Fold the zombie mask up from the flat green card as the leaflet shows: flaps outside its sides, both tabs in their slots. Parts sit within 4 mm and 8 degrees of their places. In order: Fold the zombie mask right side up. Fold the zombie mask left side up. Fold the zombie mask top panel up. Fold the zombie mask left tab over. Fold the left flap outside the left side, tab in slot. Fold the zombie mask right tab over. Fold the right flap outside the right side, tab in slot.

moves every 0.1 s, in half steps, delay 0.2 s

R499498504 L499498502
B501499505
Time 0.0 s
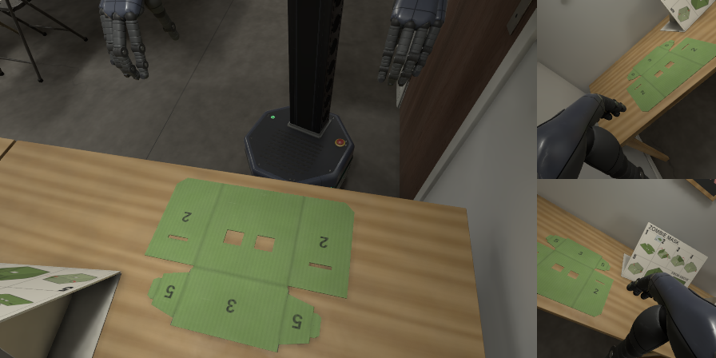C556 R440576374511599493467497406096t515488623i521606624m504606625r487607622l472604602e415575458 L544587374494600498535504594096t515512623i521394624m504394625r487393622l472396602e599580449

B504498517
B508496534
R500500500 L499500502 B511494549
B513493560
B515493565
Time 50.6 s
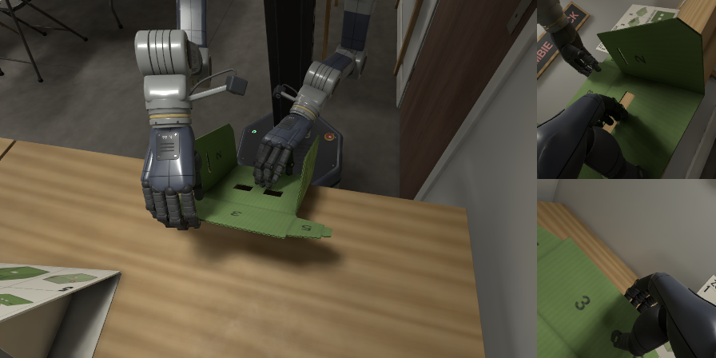C556 R456608313499598481500481402042t515519625i521577625m504575626r488575622l472577609e441610408 L488641350486581443565551556084t515504624i521406625m504404625r488405621l473406608e545647454

Ri500494500 Li500507501m500507501
R502502501i500494499 Lt501486501i500504501m500506501
R503502503498500499500t500506500i500496499m500494500r500495500l500495500 L500518494505500498500t500496500i501500500m500504500
R503504510494500500500i500498500 L499518491510500495500t500501500i500498500
R504508512491498501500t500505500m500494500r500495500l500495500 L500518489517500494500t500503499i500497499m500501500
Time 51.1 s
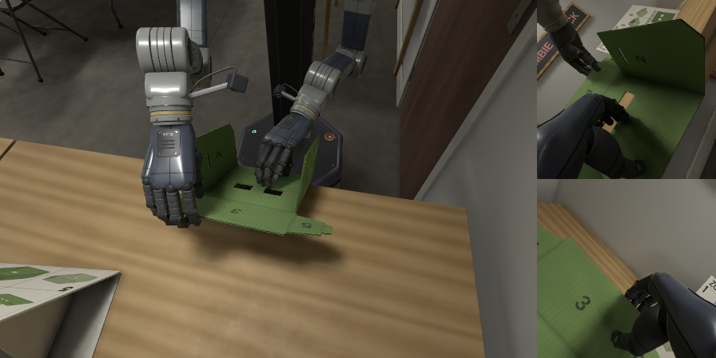C556 R457607313499598481500481402041t515519625i521576626m504575626r488575622l472577609e441610408 L488641350485581443565551556067t515491625i521412626m504406625r488405621l473406608e546647454

R505516510491498501500t500505500i500498500m500494500r500494500l500495500 L500518489523500491500t500504500i500496500
R504524506492500499500t500505499m500499499r500494500l500495500 L500518489527498491500t500505500m500500501
R502528505492500499500t500505500i500497499r500494500l500495500 L500520489529498492500t500505500i501495500
R503532508491500501500t500504500i500498499r500499500l501500500 L500520489531500491500t500506499
R505538510491500501500t500503500 L502522490534500489500m500499500
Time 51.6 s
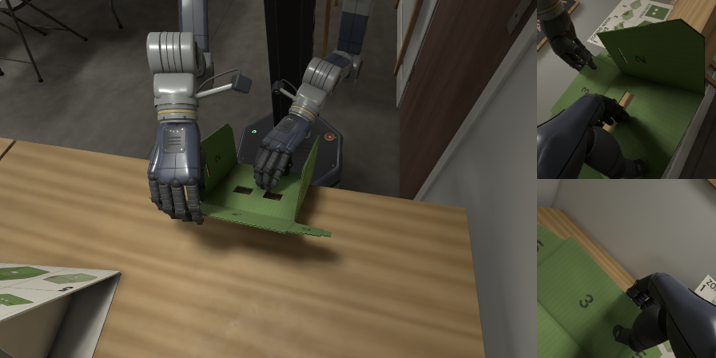C556 R457610315500596474500474404030t515527624i521578626m504567626r488567622l472569609e441616412 L488641350488589455567540562067t515492625i520413626m504407625r488405621l473406608e541646447

R507542511492500499500t500504500i501500500 L502522490534500489500t500506500
R507542511492500499500t500504500 L503522493535500492500i500499500e465478452
R507542515491498501500t500504500i501500500 L504522495533500491500
R508538518491498501500t499504500i500499500 L503522497529500492500
R507532520491500501500t499504500i499500500 L505522498522500493500
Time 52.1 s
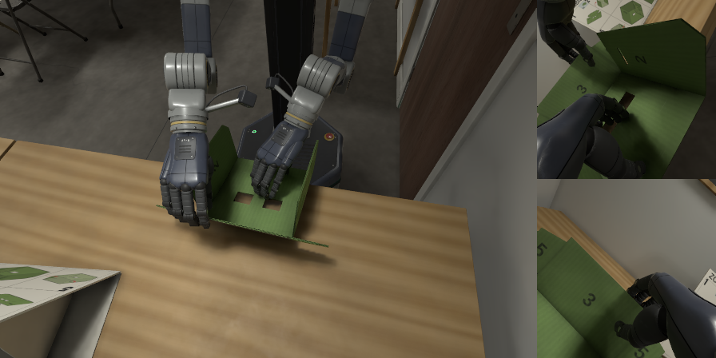C556 R458619317500594465499465406026t516533624i521579625m504569625r487566622l472570609e441626420 L487642348495598482569517570071t515493625i521408626m504408624r488405621l473406608e531641432

R507524520492500499500t500504500 L504522500515500495500
R506516517494500500500t500504500m500499500 L506520502510500497500
R505510515496500500500t500504500i501500500m500499500
R505506515496500500500t500504500m500499500
R506504513496500500500t501506497i500495500m500497499r500503499l500502500
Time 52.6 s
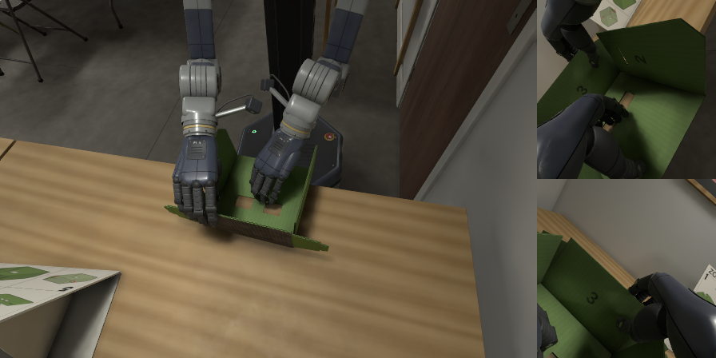C556 R460626322500591458500458409020t515540625i520581625m504570625r487566622l473570609e441634430 L487643347499600499570501572071t515493625i521407626m504408625r488405621l473406608e526636424

R505502510496500500500t502517492i499488499m500494498
R503502508t503526486i499482498m500491497r500503500
R503502508497500501500t503523486i500484497m501491497r500498500l500499500
Rt502514491i500487497m501491497r500496499
Ri500487497r500495499
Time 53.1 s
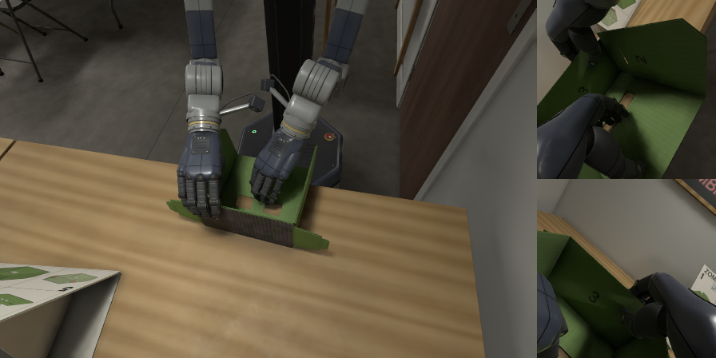C556 R460627324500589454500454411000t517557618i520573625m504566624r487569622l473571609e441636434 L487643347499600499570501572074t515497625i521407626m504408624r488405621l473406608e526636424

R503500503498500499500l500498500
Rt501514491r500498500 Lt501498500
Rr500500501l500498500 Lt501495500i500502500
Rt501515491m500491497l500498500 Lm500499501
Rr500502500l500499500
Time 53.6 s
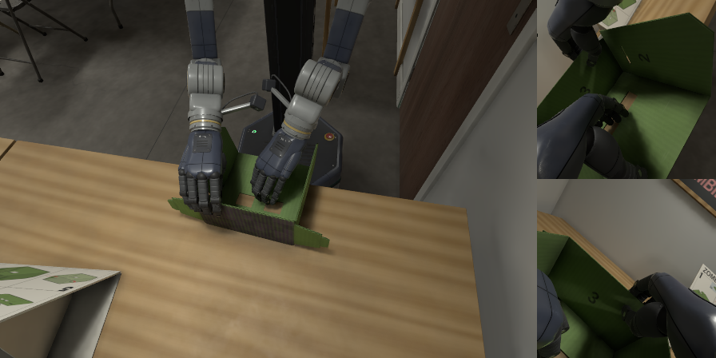C556 R461627325500589454499454411000t517557617i520572624m504566624r487564621l473569609e441636434 L488643347499600499570502572079t514501624i521406626m504408624r488405621l473406608e527636424

Lt501496501i500501500
R502504501 L502508505l499498499
R502510501r500497499l500501500 L504492506t501498501i500499500m500497501r500499500l499497499
R501516503 L505468504t501501500i500497500m500497501r500498500
R499522502 L506440500499502502500t500504500m500497500l500496498
R500526500i500486497r501500500 L507418498497504503500l500498499
L510404495496506505500
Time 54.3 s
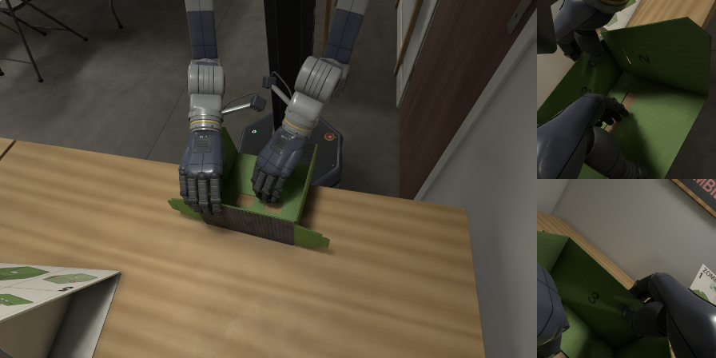C556 R461627325500588453499453412000t517558617i520573624m504566625r487564620l473568609e442637435 L488640348500600500570500572079t515500625i521406625m504405625r488405621l472405607e526636423

R500524500t501513492m501490496r500499500 L516404485495510507500
L526416471493512508500
L538440450493512508500
L550466429495514509500
L558484415494514511500
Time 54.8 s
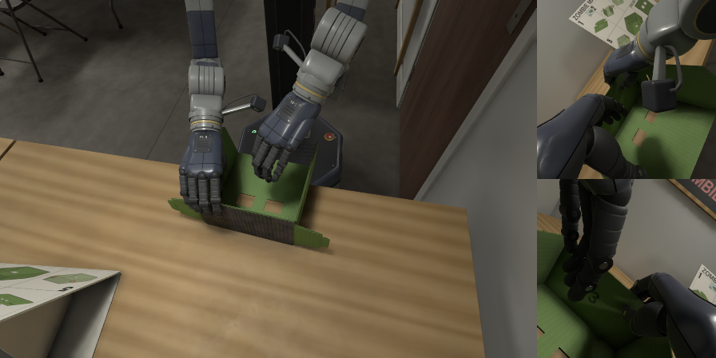C556 R461627325500588452499452412000t517559617i520573624m504566625r488565621l473568609e442637435 L493615343493600494575509565084t514503625i521404625m504403625r488404621l473404607e524623407

L560492409494514511500
L552500408499514515500
L539512408506514519500
L531518413509512521500
Rt501512493m500489496 L525520424510508519500
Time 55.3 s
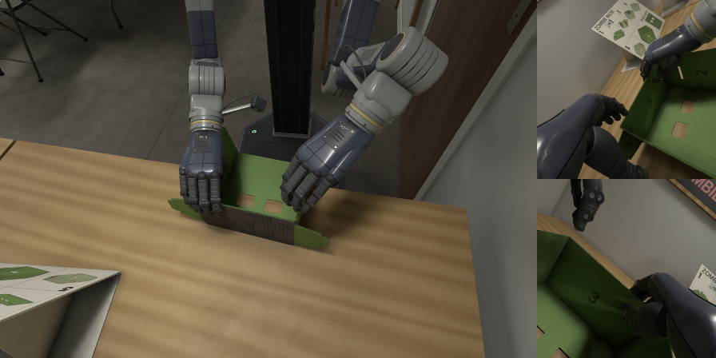C556 R461627325500588452499452412000t517559617i520573624m504566625r487565621l473568609e442637436 L506611322483598493582518555084t514503625i521404625m504403625r488404621l473404607e531613396

Rt502514492m500491497 L516516442508506514500
L507510471503504508500
hold
hold
hold
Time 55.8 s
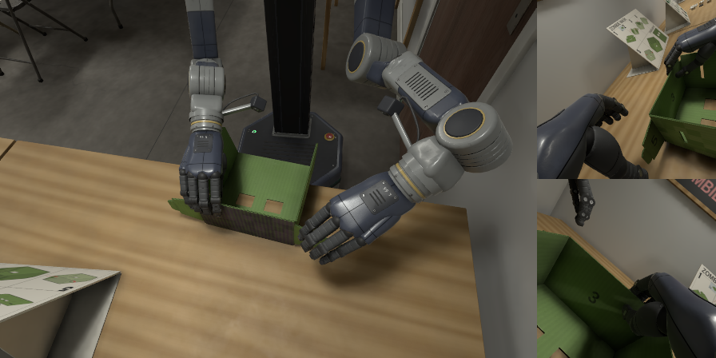C556 R461627325500588452499452412000t517559617i520574624m504567625r487565621l473568609e441637436 L512615305469595503583526549084t514503625i521404625m504403625r488404621l473404607e541596385

hold
hold
L498502499
hold
hold
Lt506500500i500503500m500502500r500496500l499497498
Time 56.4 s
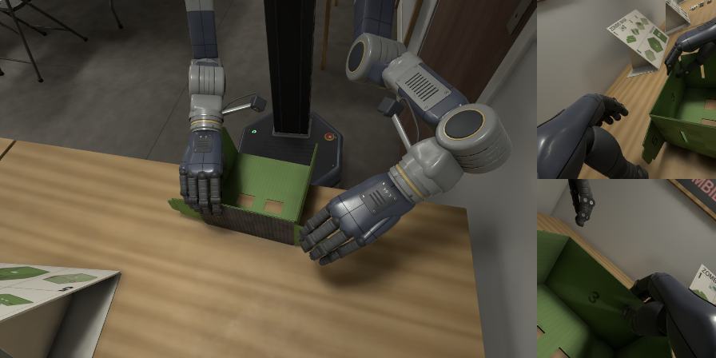C556 R461627325500588452499452412000t517559617i520574624m504567625r487565621l473568609e442637436 L511615305469595502583526550084t514503625i521404625m504403625r488404621l473404607e541597385

Lt515486500i500514501m500513500r500494500l500493496
Lt512473501i500515501m499511502
Lt505470500i500514500m499507503r500495500
Lt501471498i500509499m499507503r500496500l499494497
Lt501473495m500508502r500496500
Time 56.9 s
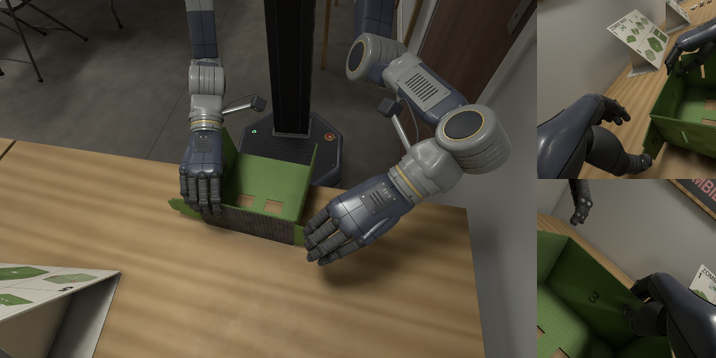C556 R461627325500588452499452412000t517559617i520574624m504567625r487565621l473568609e442637436 L511615305469595502583526550053t527484626i521418626m503414626r488398622l473401605e541597385

Lt501480495m500510501
Lm500511500
Lm500511499
Lm501511498
Lt500499500m501511498
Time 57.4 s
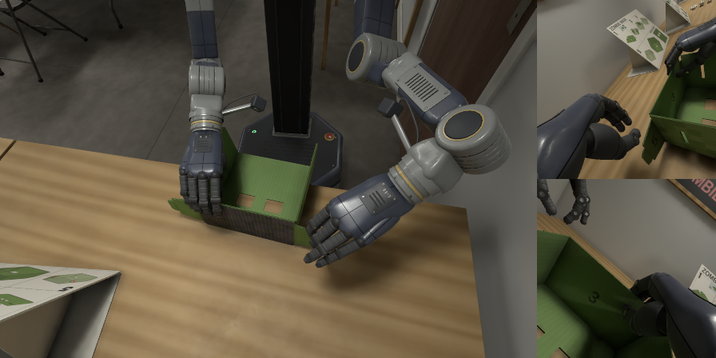C556 R461627325500588452499452412000t517559617i520574624m504567625r487565621l473568609e442637436 L511615305469595502583526550011t528452621i521425625m503428629r487393622l472396602e541597385

Lm501511498
L499504502m500509498
R499524497 L500518506501504498500
R500524496 L498532510501506498500
L499534508500504500500
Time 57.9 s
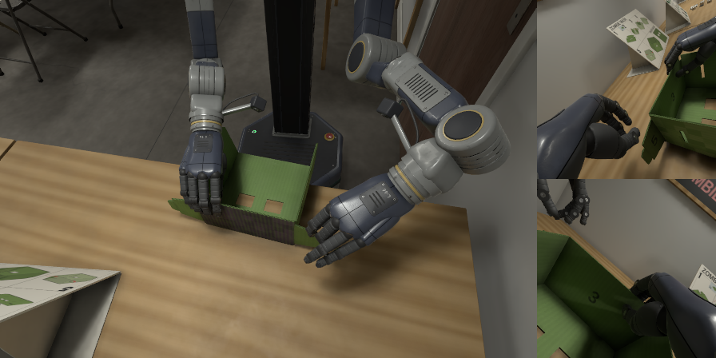C556 R461627325500588452499452412000t517559617i520574624m504567625r487565621l473568609e442637436 L511616305469595502583526549001t528451620i521425625m504444626r487393622l472396602e541597385

L499530502
L500532500
L500534500
L500532500
L500528500500498500500
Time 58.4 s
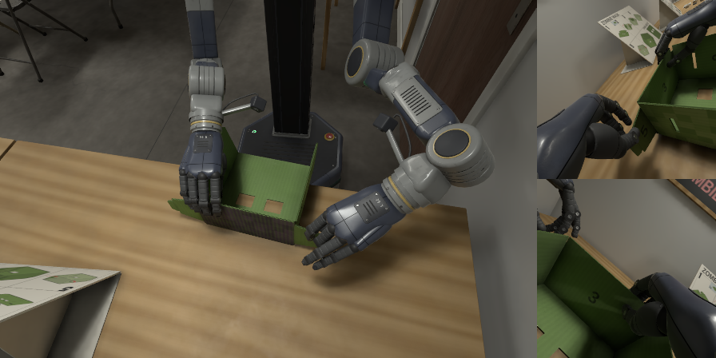C556 R461627325500588452499452412000t517559617i520574624m504567625r487565621l473568609e442637435 L511626306469595503584526547001t528451620i521425625m504445625r487393622l472396602e541601387

L499516504500484500500
L495504507500470500500
R499524497 L497500507501466498500e465552536
L500500506501464498500
L500502506500464500500
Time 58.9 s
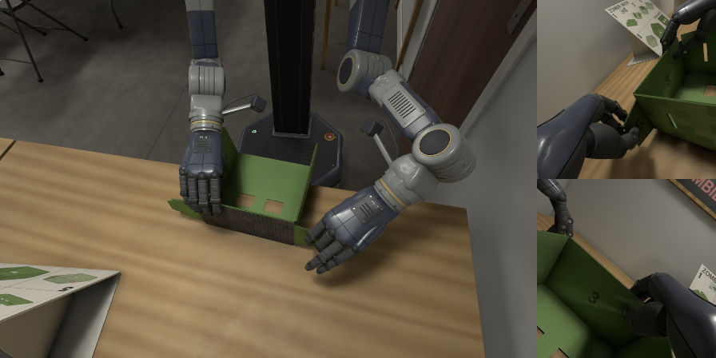C556 R461627325500588452499452412000t517559617i520574624m504567625r487565621l473568609e442637435 L511630307469595499576526559001t528451620i521425625m503445625r487393622l472396602e539609391

L497502507500464500500
L495500507500464500500m501501500
L495500507500464500500m501501499
L493502508500464500500m502502499
L493502508501464498500m501503498
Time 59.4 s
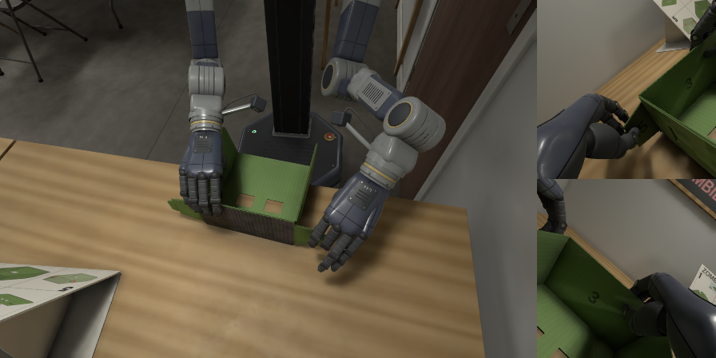C556 R461627325500588452499452412000t517559617i520574624m504567625r487565621l473568609e441637435 L511630308471595488552526582001t528451621i521425625m504445626r487393622l472396602e531621401

L491500507503464499500t501497497
L489502507500464500500t501497497m499504498
L487502506500464500500m498505498
L485500505500464500500t501492495m499506498
L483500504500464500500t501488494m499506498
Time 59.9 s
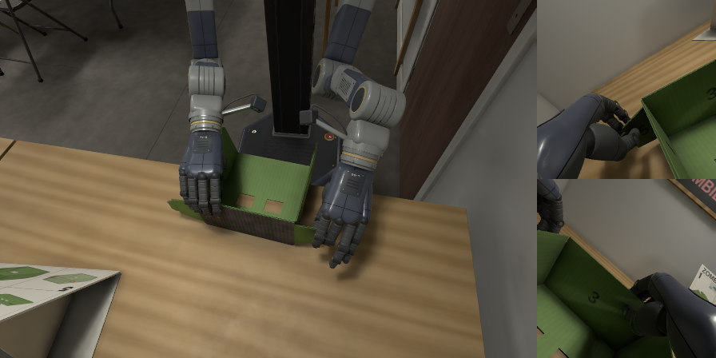C556 R461627325500588452499452412000t517559617i520574624m504567625r487565621l473568609e442637435 L510630310478595479517525595003t528453620i521425625m504445625r487393622l472396602e525628411

L483500504500466500500
L486500503501480498500
L489500500t502499502m503502499
L492500499502500501500t503499501m503504498
Lt500497500m503506497
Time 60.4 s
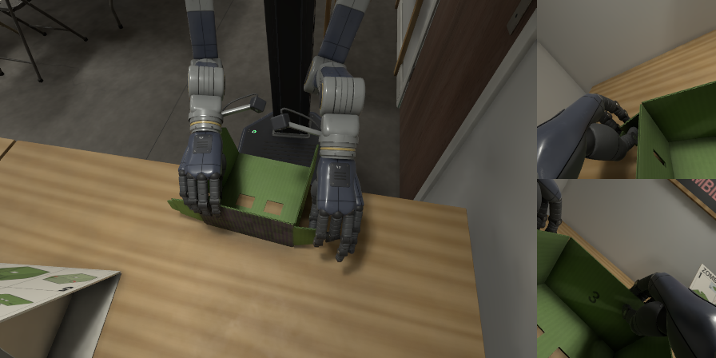C556 R461627325500588452499452412000t517559617i520574624m504567625r487565621l473568609e441637435 L508630311484595474495526596000t527450619i521425625m501444626r487393622l472396602e522629415

L492502499502504501500m501506497
L496494494500514500500t500499500m500502499
L500486489500524500500t500501500i500501500m499500500r500501500l500501500
L505474487500532500500t500500499i500503500r500503500l500502501
L509464488502536501500t500499499i500505500r500505500l500503502
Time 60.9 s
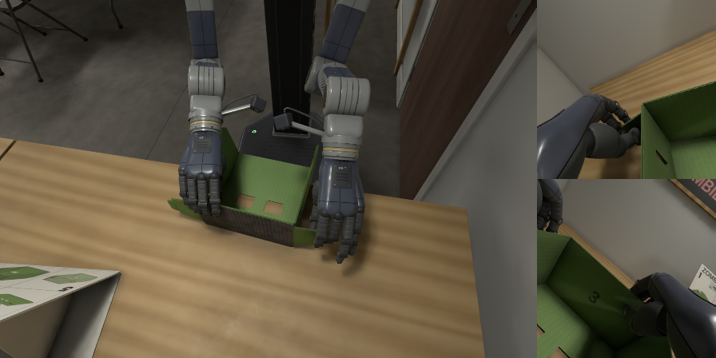C556 R461627325500588452499452412000t517559617i520574624m504567625r487565621l473568609e441637435 L509629310482595475500526597003t527451621i521425625m503442627r487393622l472396602e522629414

L511462487501536498500i500506500r500506500l500504502
L511468487500536496500t499502501i500506500m500500499r500506500l500505502
L514484486497536490500t494510503i500507500m501495499r500506500l500505502
L516496485497534484500t491513503i500507500r500506500l499502501
L516504485496532481500t491511503m501497500r500506500
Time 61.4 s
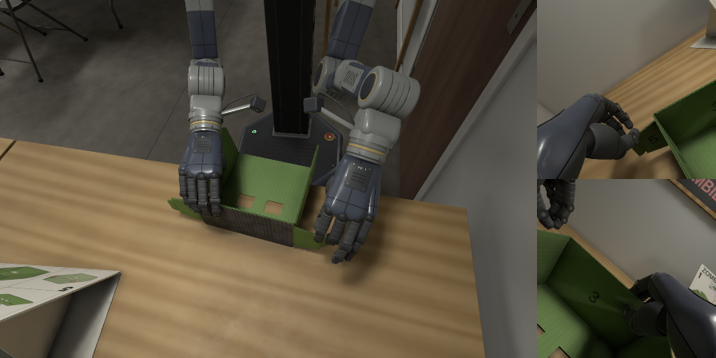C556 R461627325500588452499452412000t517559617i520574624m504567625r487565621l473568609e441637435 L511620307478596482533525591000t527452621i521433625m503442626r488401622l472402605e526622404

L514506486496532483500t494507501r500507500l500506503
L510520491498526489500t496504501r500507500l501507503
L507534494498516493500t498503500r500507500l501509502
L503544499499510497500r500506500l501508501
L500542500r500506500l499503500
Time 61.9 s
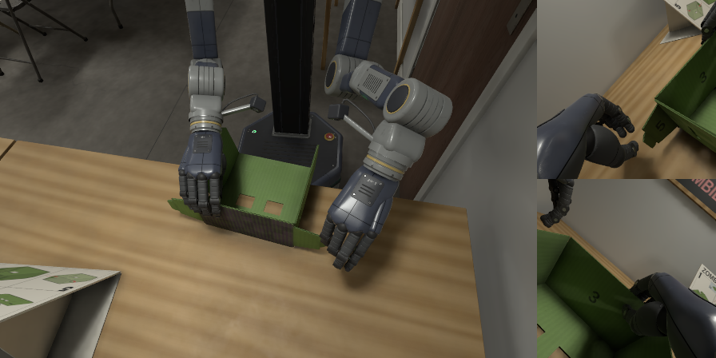C556 R461627325500588452499452412000t517559617i520574624m504567625r487565621l473568609e441637435 L515623304486598484559521578013t516466625i521439625m504438626r488412621l472410609e532616397

L500526500500502500500r500506500l500506500
Lr500507500l500507500
Lr500507500l500508500
Lr500507500l500507500
Lr500506500l500506500
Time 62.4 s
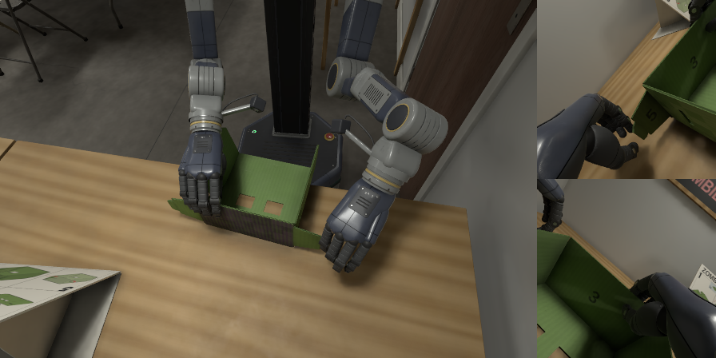C556 R461627325500588452499452412000t517559617i520574624m504567625r487565621l473568609e441637435 L515630304487598484563521575014t515468624i521439625m504438626r488423622l472422609e534618398

Lr500506500l500506500
Lr500506500l500506500
L499498497r500507500l500507500
Lr500507500l500506500
L500500500
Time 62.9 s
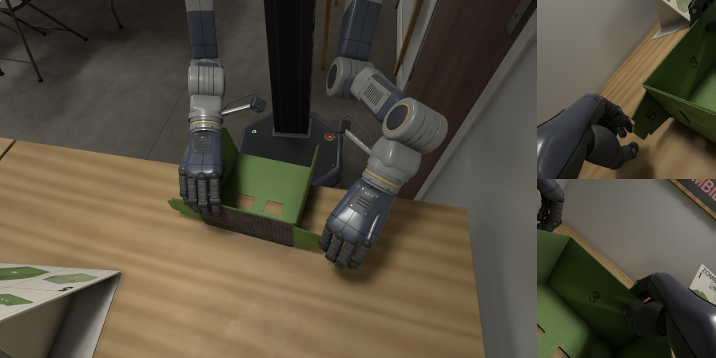C556 R461627325500588452499452412000t517559617i520574624m504567625r487565621l473568609e441637435 L515630304487598484562521575014t515468624i521439625m504438626r488432622l472431609e534618398

hold
hold
L494502493500494500500
L489502489500490500500
L485500494e484496503
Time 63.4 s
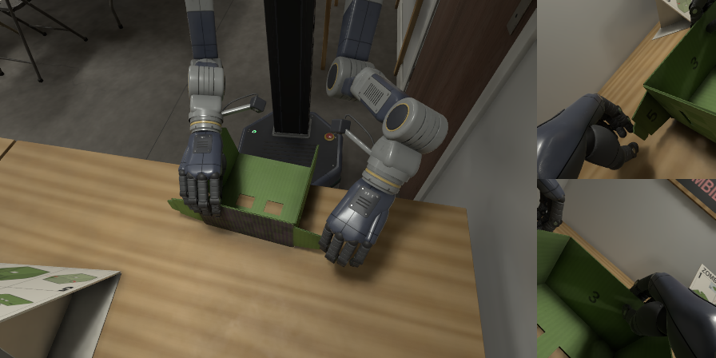C556 R461627325500588452499452412000t517559617i520574624m504567625r487565621l473568609e441637435 L515630303487598484561521576014t515468624i521439625m504438626r488438622l472436609e533618398

L487500501500498500500
L488500508
L490500515
L488500515
L485500511
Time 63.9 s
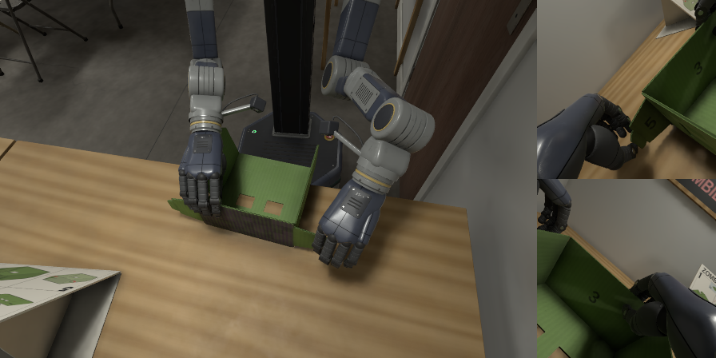C556 R461627325500588452499452412000t517559617i520574624m504567625r487565621l473568609e441637435 L512630303487598483559521578015t514468624i521439625m504438626r488438622l472436609e531618399

L484502509t503498500
L482502508t504497500
L481502506t505496500
L484502503
L489502500t504497499
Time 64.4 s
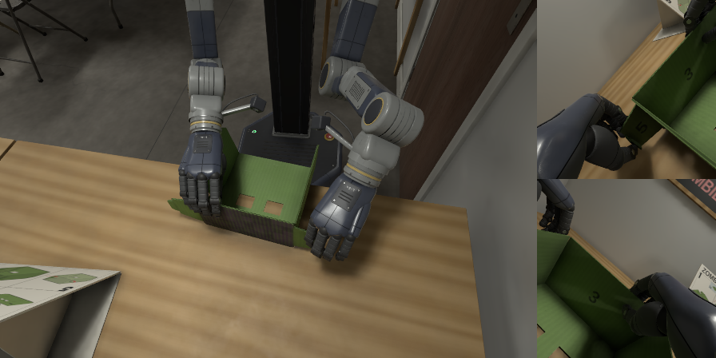C556 R461627325500588452499452412000t517559617i520574624m504567625r487565621l473568609e441637435 L508630306487598484559521578016t514469625i521439625m504438626r488438622l472436609e529620401

Lt503497499
hold
hold
L499500502500496500500t501499500i500503500m500504500r500502500l500503500
L499500502500492500500t499500500i500505500m500506499r500505500l500505500
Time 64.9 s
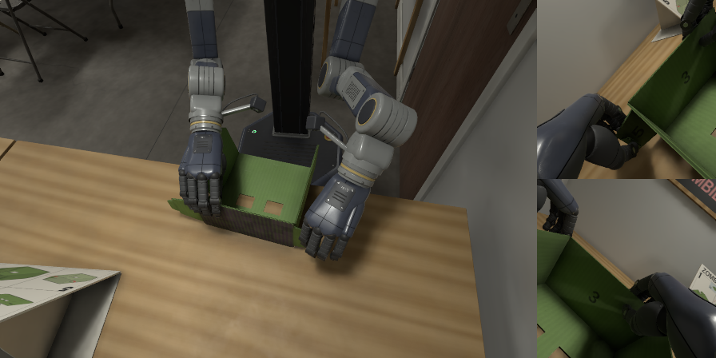C556 R461627325500588452499452412000t517559617i520574624m504567625r487565621l473568609e441637435 L507630306487598484559521578014t516467624i521439625m504438626r488438622l472436609e529620402

L499500502500492500500i500505500m500506499l501505500
Li499500500m500506500r500505500l501506500
L502500501500496500500m500505500r500505500l500505500
Lt501499500i500500499m500505500r500505500l500505500
L500500500500498500500t502489497i500508498m500501499r500505500
